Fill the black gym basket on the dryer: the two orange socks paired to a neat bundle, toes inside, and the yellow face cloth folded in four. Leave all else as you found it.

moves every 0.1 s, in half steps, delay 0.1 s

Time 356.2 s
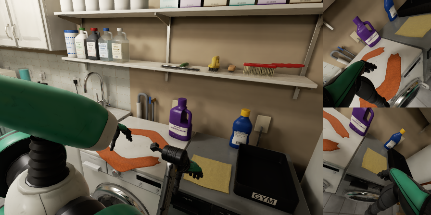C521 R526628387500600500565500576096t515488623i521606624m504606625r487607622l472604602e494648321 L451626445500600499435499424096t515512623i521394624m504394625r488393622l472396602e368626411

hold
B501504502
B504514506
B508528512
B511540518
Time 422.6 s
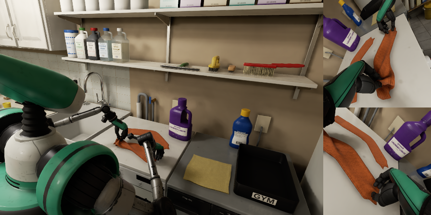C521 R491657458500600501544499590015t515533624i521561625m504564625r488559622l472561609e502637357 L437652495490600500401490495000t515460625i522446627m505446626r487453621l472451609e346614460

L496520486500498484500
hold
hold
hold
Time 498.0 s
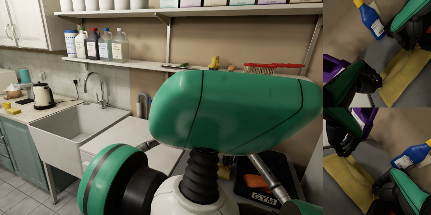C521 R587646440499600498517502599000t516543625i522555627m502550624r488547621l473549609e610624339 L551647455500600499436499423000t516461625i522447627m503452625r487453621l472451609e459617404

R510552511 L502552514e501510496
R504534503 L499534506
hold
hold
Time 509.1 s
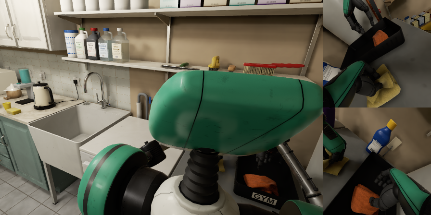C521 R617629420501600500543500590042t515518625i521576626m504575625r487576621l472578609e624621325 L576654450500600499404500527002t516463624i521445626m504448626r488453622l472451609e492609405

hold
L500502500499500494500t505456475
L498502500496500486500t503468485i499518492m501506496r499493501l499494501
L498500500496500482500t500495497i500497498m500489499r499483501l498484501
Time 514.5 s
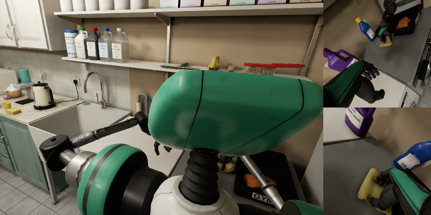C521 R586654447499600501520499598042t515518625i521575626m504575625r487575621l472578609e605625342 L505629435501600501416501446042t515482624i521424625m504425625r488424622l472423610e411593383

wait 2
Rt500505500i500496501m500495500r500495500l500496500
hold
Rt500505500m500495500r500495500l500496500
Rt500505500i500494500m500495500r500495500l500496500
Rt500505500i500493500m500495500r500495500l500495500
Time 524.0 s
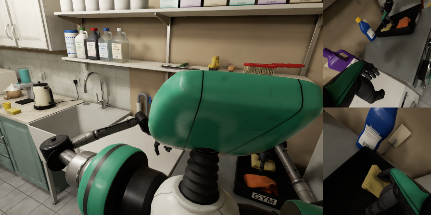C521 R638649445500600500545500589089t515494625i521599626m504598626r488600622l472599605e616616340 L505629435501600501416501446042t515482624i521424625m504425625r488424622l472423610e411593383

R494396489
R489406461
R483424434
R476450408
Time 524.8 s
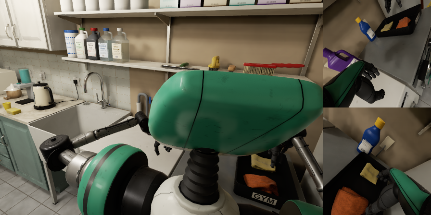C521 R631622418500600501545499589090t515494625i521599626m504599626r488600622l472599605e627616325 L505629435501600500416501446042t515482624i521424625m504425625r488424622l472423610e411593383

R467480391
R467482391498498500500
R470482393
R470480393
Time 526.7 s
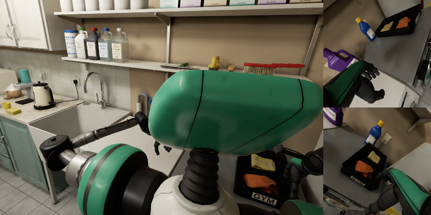C521 R618614373499600500543500590090t515494625i521599626m504599626r488600622l472599605e637610285 L505629435501600501416501446042t515482624i521424625m504425625r488424622l472423610e411593383

done
